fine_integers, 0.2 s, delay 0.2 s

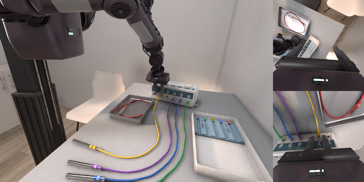R 540 102 77, 16 30 -94, -88 48 0, 27. L 450 245 344, 0 0 -100, 0 100 0, 110. Camera 436 -639 366, -4 93 -36, 100 4 1
53960,10220,7651,-14469,24332,2579,2692,45010,24516,34437,4,-31400,18,11000

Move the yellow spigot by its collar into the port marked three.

54164,10623,6090,-14470,24317,2577,2691,45012,24496,34440,7,-31393,25,11000
